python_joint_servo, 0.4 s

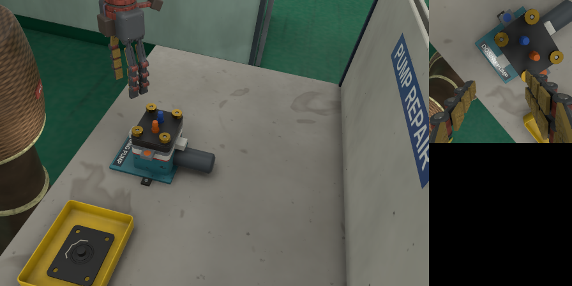R joints 21 4 36 106 0 34 124, 462 -159 246, 0 0 -100, 58 -82 0, 70. Torso joints 365. Camera 525 -852 737, 16 69 -71, 99 -13 10
arm.servo_j([0.358, 0.069, 0.627, 1.852, 0.005, 0.592, 2.163])
arm.gripper.move(0.070)
torso.move(0.365)

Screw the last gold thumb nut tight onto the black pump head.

finish()
